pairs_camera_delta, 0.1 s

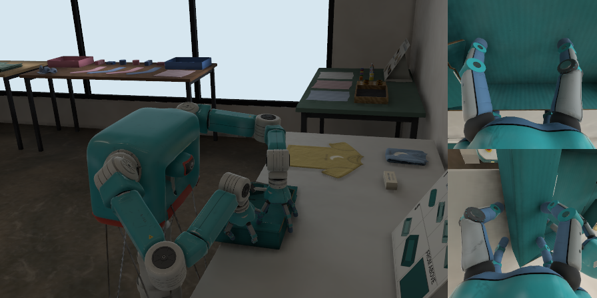R 67 249 1393, 17 68 72, 86 -46 23, 79, tips 0 -46 123, 46 0 123, 0 46 123, -47 0 123. L 178 234 1493, 4 93 36, -46 -30 84, 126, tips 0 73 123, 73 0 123, 0 -73 123, -73 0 123. Base. Camera 781, -4 -93 -35

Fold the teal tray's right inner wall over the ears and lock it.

R: position x=+0 y=+5 z=+0 rotation rx=-0.8 ry=+0.1 rz=+0.4 grip=-15 thumb thumb_x=+0 thumb_y=+0 thumb_z=+0 index index_x=-8 index_y=+0 index_z=+0 middle middle_x=+0 middle_y=-7 middle_z=+0 ring ring_x=-1 ring_y=+0 ring_z=+0 | L: position x=-1 y=+4 z=+1 thumb thumb_x=+0 thumb_y=+0 thumb_z=+0 index index_x=+1 index_y=+0 index_z=+0 middle middle_x=+0 middle_y=+0 middle_z=+0 ring ring_x=+0 ring_y=+0 ring_z=+0 | base forward=+0 left=+0 turn_left=+0.0
